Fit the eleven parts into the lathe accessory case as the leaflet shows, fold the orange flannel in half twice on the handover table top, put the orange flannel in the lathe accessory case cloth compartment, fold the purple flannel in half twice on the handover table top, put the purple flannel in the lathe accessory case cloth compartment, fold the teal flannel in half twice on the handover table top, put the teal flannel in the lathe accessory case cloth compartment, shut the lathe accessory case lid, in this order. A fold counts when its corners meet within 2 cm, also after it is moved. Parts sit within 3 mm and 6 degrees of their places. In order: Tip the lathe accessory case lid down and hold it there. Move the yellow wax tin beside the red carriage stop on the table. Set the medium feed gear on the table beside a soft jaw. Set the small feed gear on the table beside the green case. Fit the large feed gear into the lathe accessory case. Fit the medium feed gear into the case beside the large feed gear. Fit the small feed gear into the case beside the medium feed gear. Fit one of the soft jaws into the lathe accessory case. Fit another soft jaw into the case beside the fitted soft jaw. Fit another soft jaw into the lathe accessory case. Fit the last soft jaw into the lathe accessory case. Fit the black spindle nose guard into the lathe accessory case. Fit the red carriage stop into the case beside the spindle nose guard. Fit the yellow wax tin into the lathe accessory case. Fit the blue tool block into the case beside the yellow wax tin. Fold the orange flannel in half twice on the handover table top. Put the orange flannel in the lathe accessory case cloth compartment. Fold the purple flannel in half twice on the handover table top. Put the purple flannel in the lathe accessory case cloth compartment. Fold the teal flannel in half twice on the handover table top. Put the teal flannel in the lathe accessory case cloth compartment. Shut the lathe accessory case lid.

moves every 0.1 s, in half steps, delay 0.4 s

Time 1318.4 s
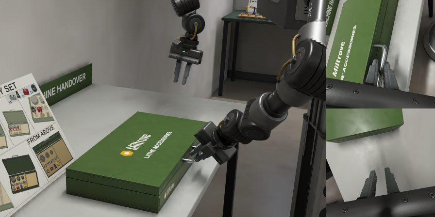C519 R523620664483598493407486533021e515528722 L532649568455567559569569476014e583561483

R500500500500500500507 L507488490
L511482483
R500500500500500500506 L517476478500500500510
L522468473
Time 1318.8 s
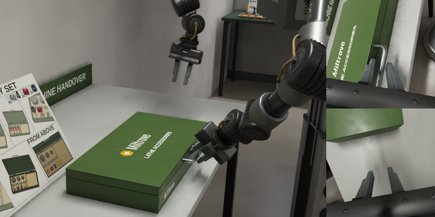C519 R523620664483598493407486533033e515528722 L532648568455566559569569476026e583560483

R502498501500500500507 L521462473500500500510
L513456477
R500500500500500500506 L508454481500500500509
L505452483
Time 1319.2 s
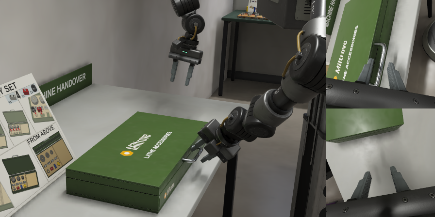C519 R523620664483598493407486533046e515528722 L535645565455567559569568476036e585557480

R500500500498500499507 L506454485500500500510
L506452485
R502500501500500500500 L506464487
L502480492
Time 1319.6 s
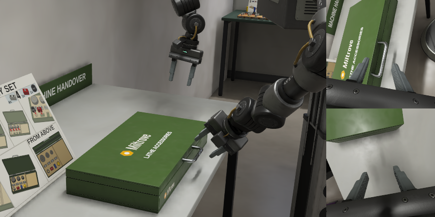C519 R523620664483598493407486533059e515528722 L538637560455567559569568476055e589549475

R500500500
hold
hold
hold
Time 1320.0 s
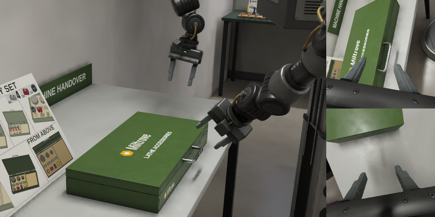C519 R523620664483598492407486533066e515528722 L539628557455567559569568476065e592541471

hold
hold
hold
hold
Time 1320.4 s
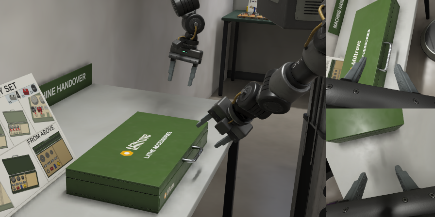C519 R523620664483598492407486533066e515528722 L539627556455567559569568476065e592540471

hold
hold
hold
hold
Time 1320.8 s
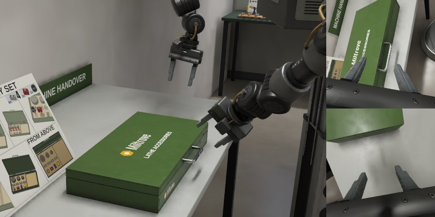C519 R523620664483598492407486533066e515528722 L539627556455567559569568476065e592540471

hold
hold
hold
hold
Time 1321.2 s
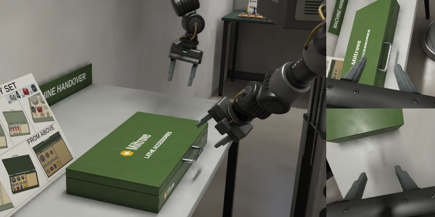C519 R523620664483598492407486533066e515528722 L539627556455567559569568476065e592540471

done
